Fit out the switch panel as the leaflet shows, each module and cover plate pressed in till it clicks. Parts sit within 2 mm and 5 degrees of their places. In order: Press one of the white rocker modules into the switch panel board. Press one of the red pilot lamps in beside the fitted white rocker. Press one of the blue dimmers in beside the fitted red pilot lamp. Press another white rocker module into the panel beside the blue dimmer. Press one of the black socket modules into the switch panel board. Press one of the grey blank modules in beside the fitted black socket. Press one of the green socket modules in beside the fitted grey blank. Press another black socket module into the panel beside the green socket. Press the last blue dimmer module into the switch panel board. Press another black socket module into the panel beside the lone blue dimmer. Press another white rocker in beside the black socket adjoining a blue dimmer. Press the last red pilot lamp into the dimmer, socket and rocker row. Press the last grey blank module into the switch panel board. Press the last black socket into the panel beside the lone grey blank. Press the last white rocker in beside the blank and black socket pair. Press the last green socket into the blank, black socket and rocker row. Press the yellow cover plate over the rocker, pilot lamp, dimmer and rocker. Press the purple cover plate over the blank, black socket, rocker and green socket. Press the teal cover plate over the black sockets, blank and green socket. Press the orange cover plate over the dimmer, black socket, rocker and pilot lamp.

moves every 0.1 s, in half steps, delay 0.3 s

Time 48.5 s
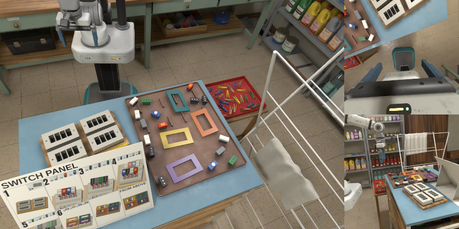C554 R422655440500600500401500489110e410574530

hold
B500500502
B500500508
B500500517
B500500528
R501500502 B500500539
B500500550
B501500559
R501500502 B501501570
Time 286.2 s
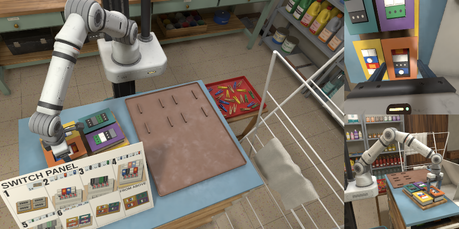C554 R415712349497600508552509415085e438610424

R495508504
R497510503503500500500
R498508501
R501504504
R502502509497500500500
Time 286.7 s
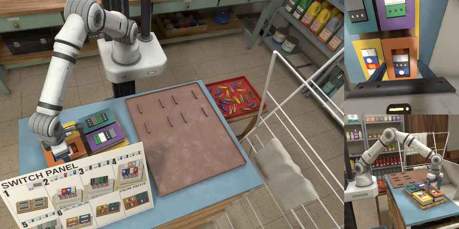C554 R415713350497600508552509415085e438610424

R502504509493500498500
R501504504489500499500
R498504501489500499500
R497504500490500501500
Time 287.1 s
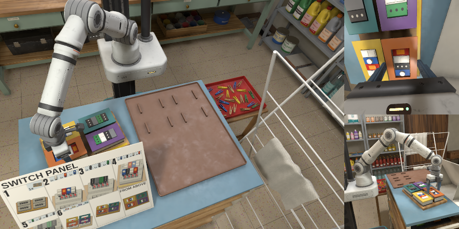C554 R415714350496599509552510415085e438611424

hold
hold
R500500500
hold
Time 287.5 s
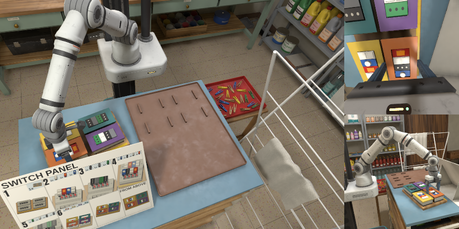C554 R415715351497600501552502415085e438608427

R500500500500500500510
R500500500500500500506
hold
hold
R500498500
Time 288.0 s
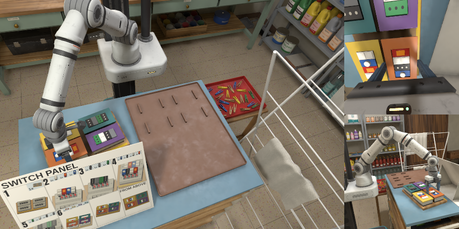C554 R415716351497600500552502415085e438608427

R500492500499500496500
R499488498499500493471
R499490498
hold
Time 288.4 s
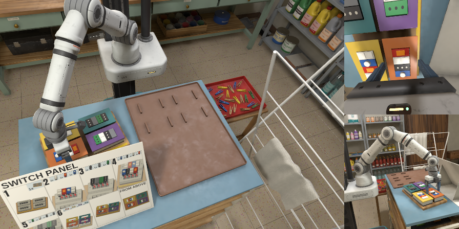C554 R415716351497600500552502415091e438608427

hold
hold
hold
R500502500
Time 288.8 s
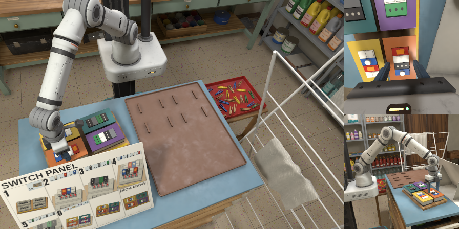C554 R415714350500600500552500415062e437607427

R501510502
R501518502
R500524500
R500528500
R500530500
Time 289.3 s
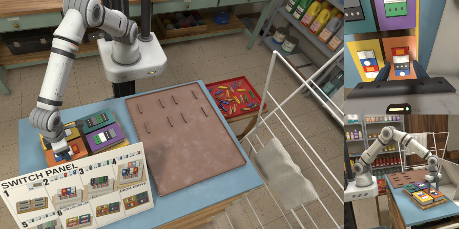C554 R415714350500600500552500415062e437608427

hold
hold
R500512500
R500496500
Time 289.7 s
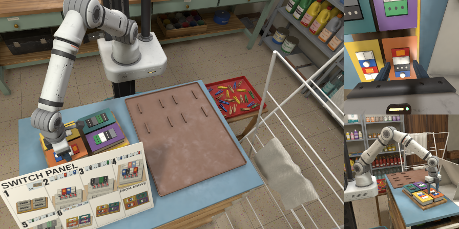C554 R415716351499600500552500415062e437608426

R500494500
R500494500
hold
hold
R500478500
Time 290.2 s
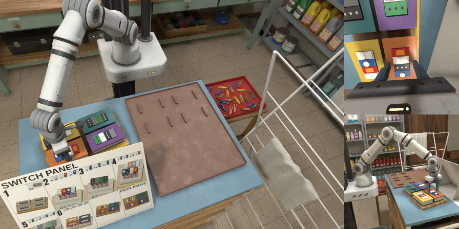C554 R415716350500600500552500415062e437608427

R500454503
R502430509
R507418518500500500528
R514418538
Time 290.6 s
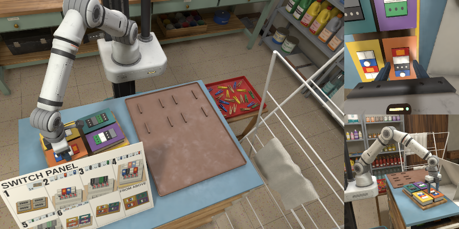C554 R415714350500600500552500415062e437607428

R523426560
R528442579
R532456589
R533464593
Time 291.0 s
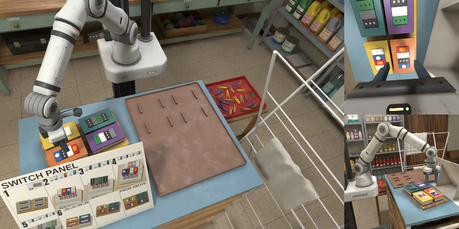C554 R416698355500600500552500415071e439599436

R534466595
R534468595
R533470593
R529472586
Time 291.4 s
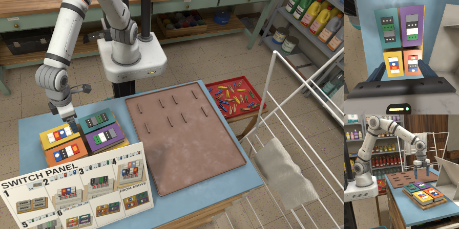C554 R423688372500600499552500415090e445586453

R526476573
R520482554
R513488536
R506494519
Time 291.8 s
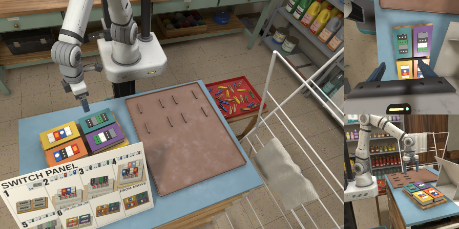C554 R430681392500600499552500415090e450578472

hold
hold
hold
hold
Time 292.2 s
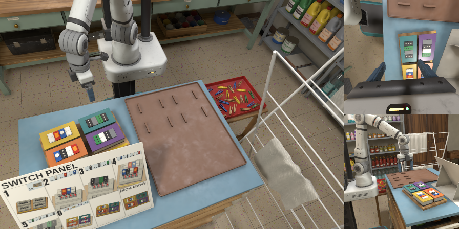C554 R433678400500600499552500415090e453576481

hold
hold
hold
hold
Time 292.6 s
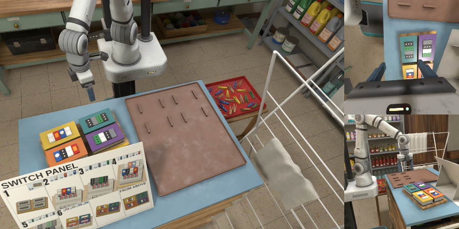C554 R433678400500600500552500415090e453576480

hold
hold
hold
hold
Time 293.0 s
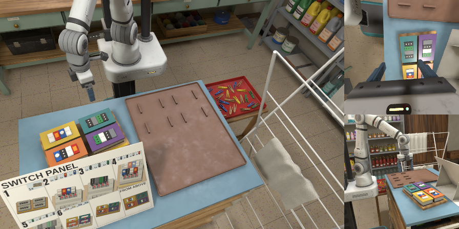C554 R433678400500600500552500415090e453576480

hold
hold
hold
hold
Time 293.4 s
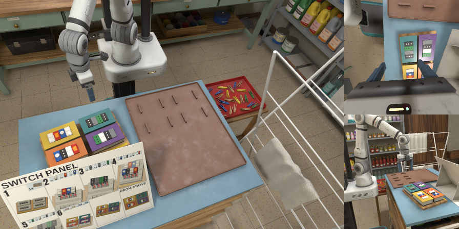C554 R433678400500600500552500415090e453576480

done
